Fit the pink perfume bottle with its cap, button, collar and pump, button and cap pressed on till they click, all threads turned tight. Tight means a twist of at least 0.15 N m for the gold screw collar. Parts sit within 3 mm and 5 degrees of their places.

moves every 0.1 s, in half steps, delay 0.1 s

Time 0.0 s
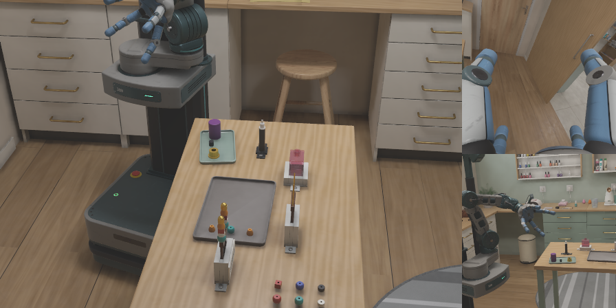C533 R430671665438529427435533569161t500407658i593500658m500593658r407500658e449639768

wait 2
Re484504488
Re475506482
Re476504480
hold
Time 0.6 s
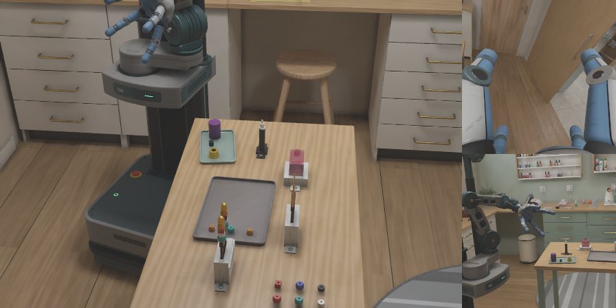C533 R430671665438529427435533569161t500407658i593500658m500593658r407500658e447640766

hold
hold
B501500501
B507500503
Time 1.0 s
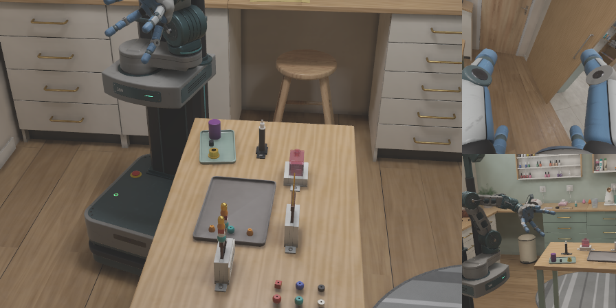C533 R430671665438529427435533569161t500407658i593500658m500593658r407500658e445640765

B516500507
B526500511
B535500515
B543501519
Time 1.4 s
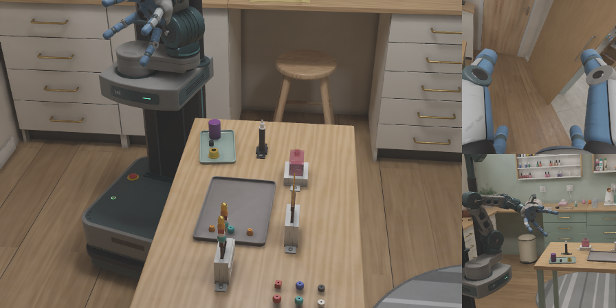C533 R430670659439529426434533568161t500407658i593500658m500593658r407500658e443640759

B550501522
B556501523
B561501525
B565502528
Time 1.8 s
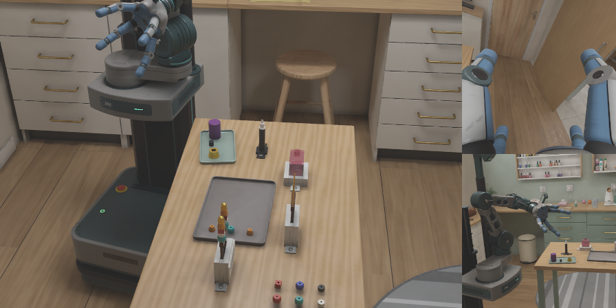C533 R429670643443529423430533564161t500407658i593500658m500593658r407500658e435640740

B567502529
B568502528
B568502527
B567502527
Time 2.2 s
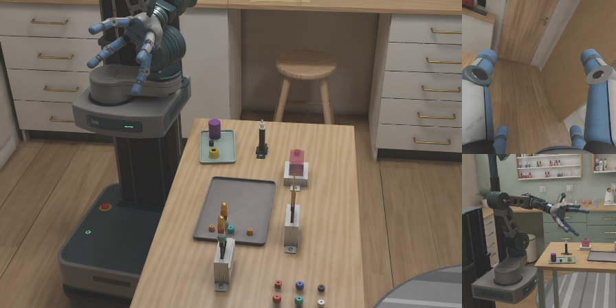C533 R429671616450529419425533558161t500407658i593500658m500593658r407500658e427640714

B564502526
B559502524
B553501521
B546501518
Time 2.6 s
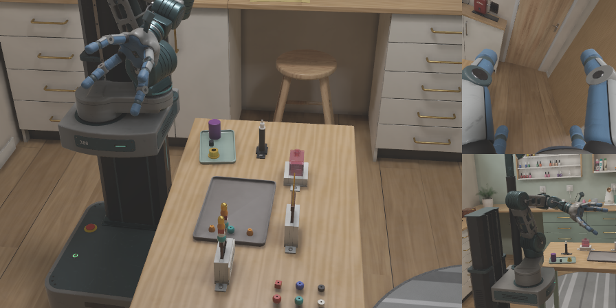C533 R432671587458529414420533550161t500407658i593500658m500593658r407500658e421640688

B539501516
B531501513
B521500508
B511500503
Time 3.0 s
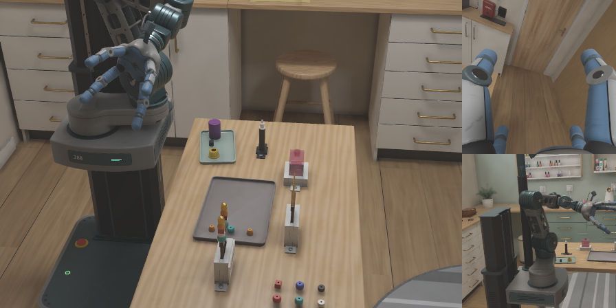C533 R435671572462529412418533546161t500407658i593500658m500593658r407500658e419640672

hold
hold
hold
hold
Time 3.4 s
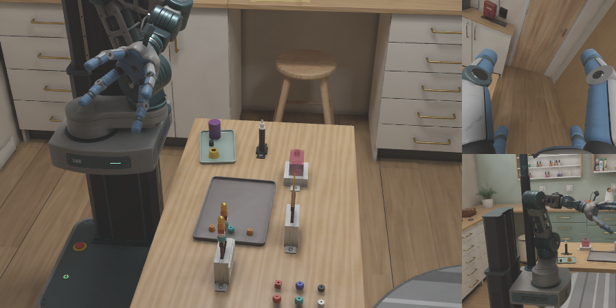C533 R435671569462529412417533546161t500407658i593500658m500593658r407500658e418640669

R505502505505494497500t500504500i496500500m500496500r504500500e490506516 B500500500
R512506511508488492500t500512500i488500500m500488500r512500500e478512532
R521508517514482485500t500512500e466520541
R524508520517476481500t500511499i489500499m500489499r511500499e456530541
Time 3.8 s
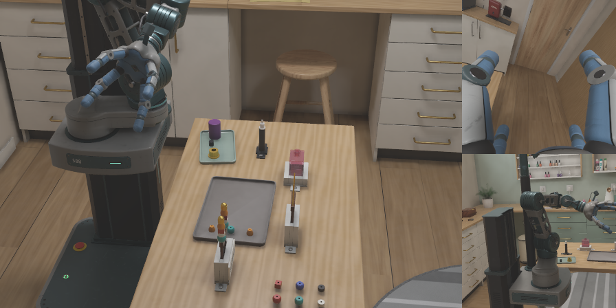C533 R436671570465532412417533544161t500410658i591500658m500591658r409500658e416641672

R528510523519472482500t500511499i490500499m500490499r510500499
R527510525519472482500t500512500i489500500m500489500r511500500
R530512523519472482500t500513500i488500500m500488500r512500500
R530512523521472482500t500513500i488500500m500488500r512500500
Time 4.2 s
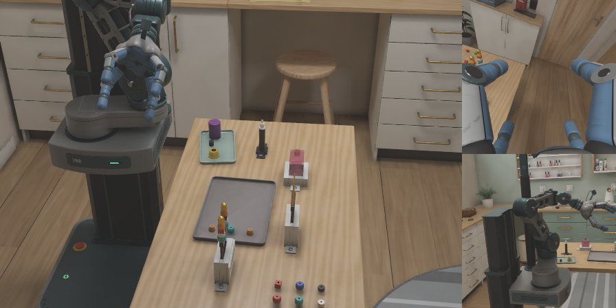C533 R442674575488547412414540533127t500428657i574500657m500574657r426500657e407648680

R531514526520472484500t500512500i488500500m500488500r512500500
R533514526518470484500t500512500i488500500m500488500r512500500
R533514526518470484500t500512500i488500500m500488500r512500500
R533516526520470484500t500512500i488500500m500488500r512500500
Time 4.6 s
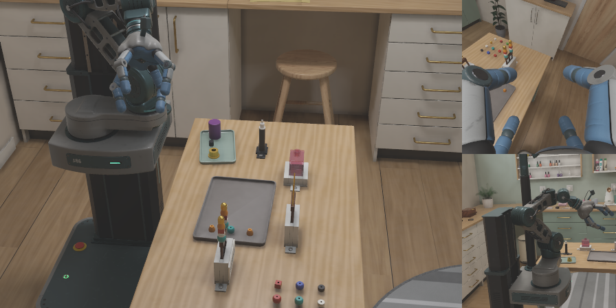C533 R449677580509557418414545522101t500442657i562500657m500562657r438500657e398658680

R535518527520470486500t500512500i488500500m500488500r512500500
R537518527519470488500t500512500i488500500m500488500r512500500
R539518527519468490500t500512500i488500500m500488500r512500500
R540520530521468490500t500512500i488500500m500488500r512500500
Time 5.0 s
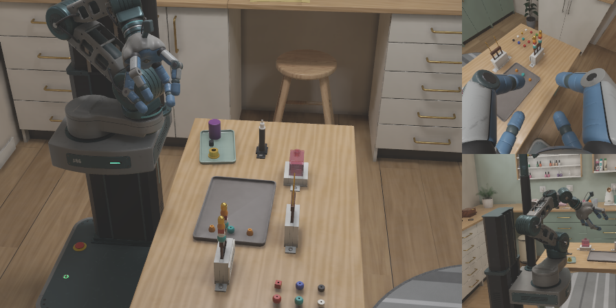C533 R458681587535566433416553508068t500460657i546500658m500546658r454500658e389666672

R542522532520468492500t500512500i488500500m500488500r512500500
R544522533520466494500t500505500i488500500m500488500r512500500
R546524533517466496500t500502500i492500500m500492500r508500500
R546524533517468498500t500506498i492500497m500492497r508500497
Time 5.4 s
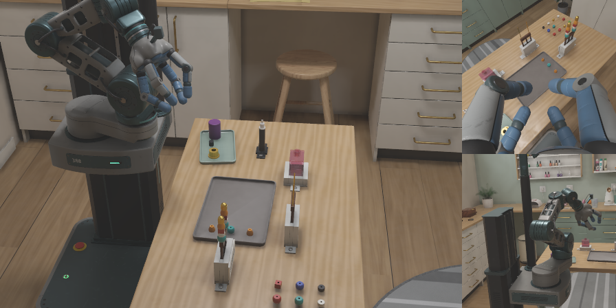C533 R467685594552571453418557496039t500473658i532500658m500532658r468500658e378669653

R544522533514470501500t500503500i496500500m500496500r504500500
R539518527512474503500t500505498i492500497m500492497r508500497
R535516525510478502500t500499501i499500501m500499501r501500501e492446385
R535516525509478504500t500504499i495500498m500495498r505500498e489410424
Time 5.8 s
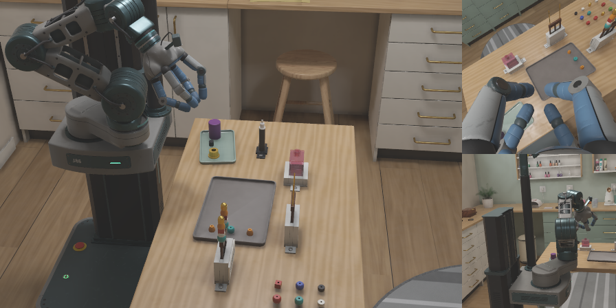C533 R476690600559575471420558486029t500477657i525500657m500525657r475500657e373665626

R534518528509478506500t500498502i502500502m500502502r498500502e497402479
R532520532509478506500t500498500e514426520
R542520539508474508500t500497501
R553528539509470512500
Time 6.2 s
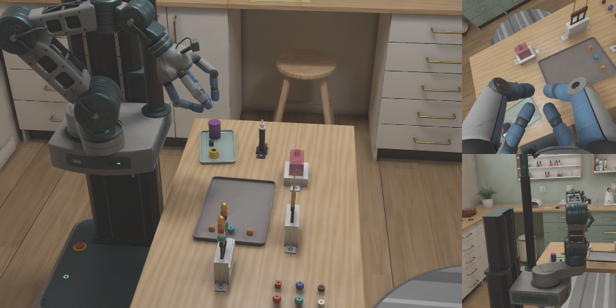C533 R484694607559580486420555477027t500477657i523500657m500523657r477500657e374648618

R558532540510470519500i501500500m500501500r499500500
R560532543507470522500
R562532543503470523500
R560532541500472525500
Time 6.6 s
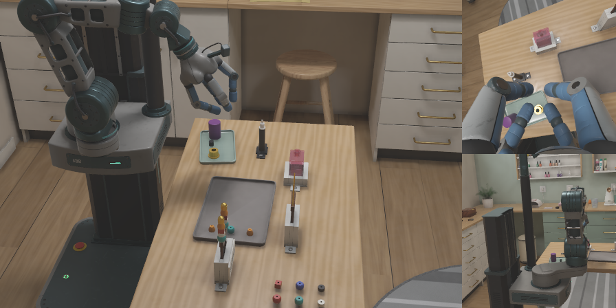C533 R495701616548588502419546463030t500475658i524500658m500524658r476500658e392638621

R558532540498474526500
R555530539496476528500
R553530539494478527500
R553530539490478526500
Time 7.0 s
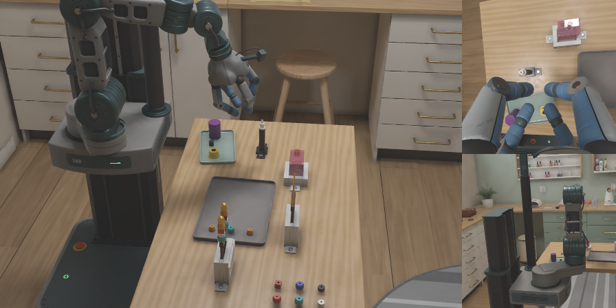C533 R507708625529595509421529447030t500475658i525500658m500525658r475500658e417635621

R549528536488480526500
R546526533486482525500
R537522527489484522500
R528516523492488517500
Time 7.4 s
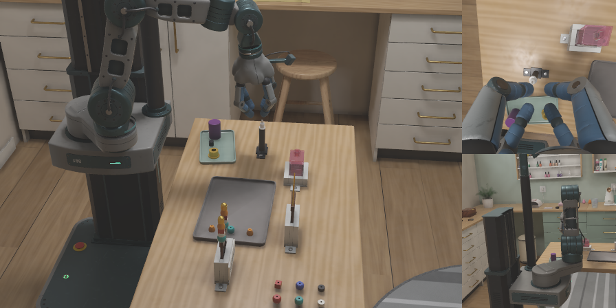C533 R517714632508600504426509434030t500475658i525500658m500525658r475500658e440638625

R515510514494492509500
R505504505
hold
hold
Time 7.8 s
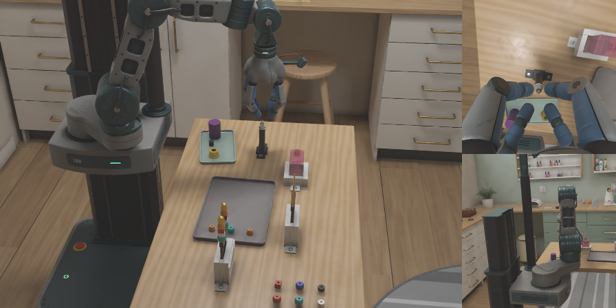C533 R520717635499600500430499428030t500475658i525500658m500525658r475500658e450640629

R500502500
R496516501
R493530503
R496538501
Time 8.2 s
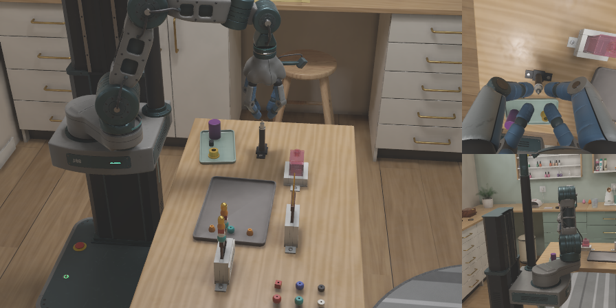C533 R520718635500600500430500429030t500475658i525500658m500525658r475500658e449640629

R498540500
R498534500
R500524500
R500512502
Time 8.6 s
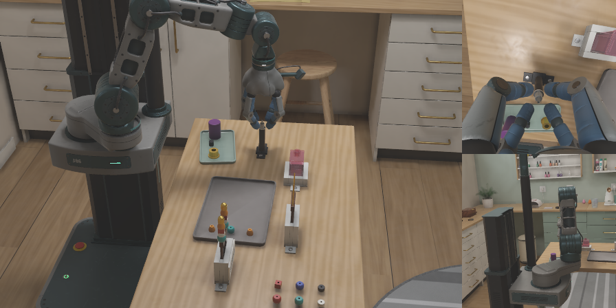C533 R520725635500600500430500429030t500475658i525500658m500525658r475500658e451641629

hold
hold
Rt500505500i495500500m500495500r505500500
hold
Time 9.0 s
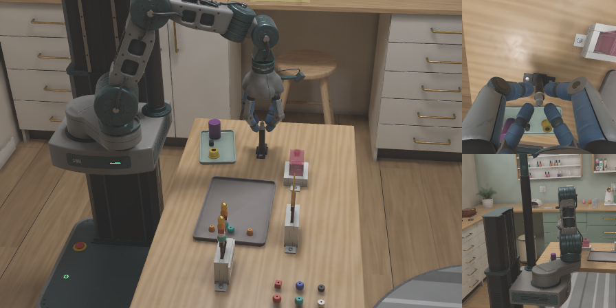C533 R519727635500600500430500429030t500475658i525500658m500525658r475500658e451641629

Rt500506500i495500500m500495500r505500500
Rt500506500i495500500m500495500r505500500
Rt500506500i495500500m500495500r505500500
Rt500506500i495500500m500495500r505500500
